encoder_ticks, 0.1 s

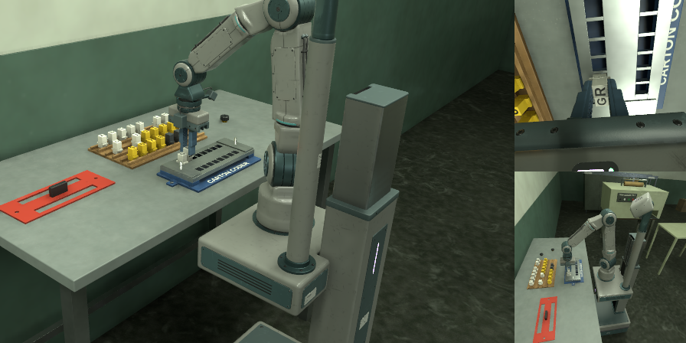R joints 48 1 51 132 -1 47 -86, 387 17 65, 1 0 -100, -100 0 -1, 19. Torso joints 430. Base. Camera -621 1141 723, 51 -75 -43, -81 -59 7
2595,2063,2633,3552,2034,2577,1068,19,430,0,0,2048

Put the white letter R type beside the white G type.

2591,2074,2633,3558,2022,2564,1081,9,430,0,0,2048
